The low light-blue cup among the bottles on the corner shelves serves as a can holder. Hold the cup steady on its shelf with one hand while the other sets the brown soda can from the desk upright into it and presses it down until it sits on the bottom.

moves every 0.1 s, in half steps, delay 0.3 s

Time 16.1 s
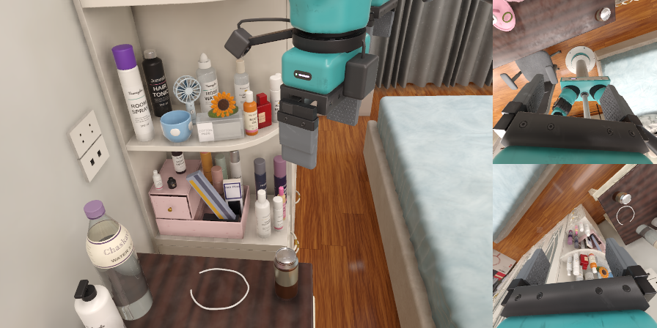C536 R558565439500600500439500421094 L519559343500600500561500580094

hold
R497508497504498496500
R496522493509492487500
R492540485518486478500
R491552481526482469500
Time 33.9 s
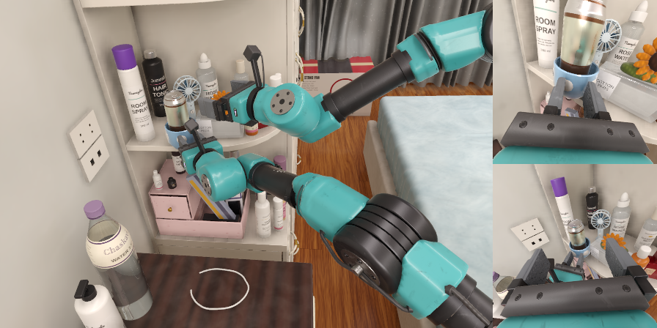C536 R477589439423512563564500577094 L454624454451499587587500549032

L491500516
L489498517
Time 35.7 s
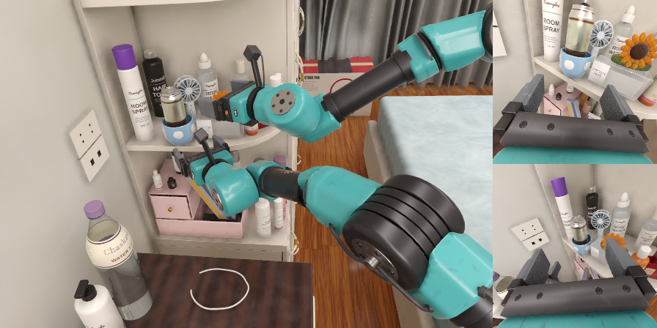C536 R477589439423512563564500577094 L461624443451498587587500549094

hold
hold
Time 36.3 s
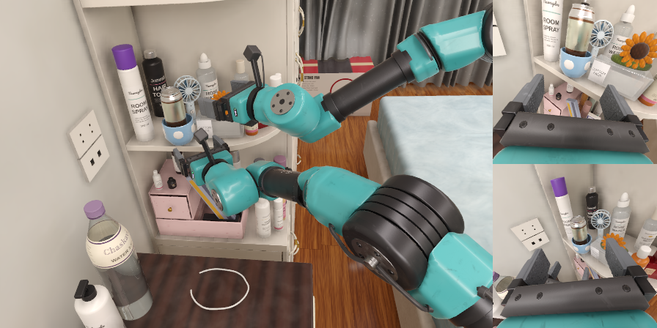C536 R477589439423512563564500577094 L461624443451498587587500549094

hold
hold
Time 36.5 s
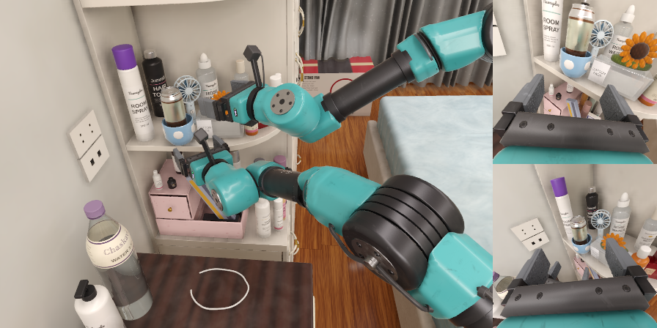C536 R477589439423512563564500577094 L461624443451498587587500549094

done
